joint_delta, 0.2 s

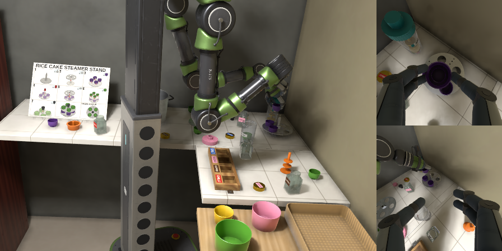R joints 9 -5 138 66 -108 68, 471 -117 1246, 66 39 -64, 51 -86 0, 54, tips 0 -36 145, 12 35 147, -12 35 147. L joints -8 14 90 28 -62 97, 682 121 1060, 53 16 -83, 26 -97 -2, 41, tips 0 29 145, 12 -29 146, -12 -30 146. Torso joints 817. Base. Camera -469 -1354 1708, 36 84 -41, 93 -36 8

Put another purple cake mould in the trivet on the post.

R500501500500500501501t500500500i500500500m500500500 L526596328551544414485t500490498i500509498m500509498 B500500500
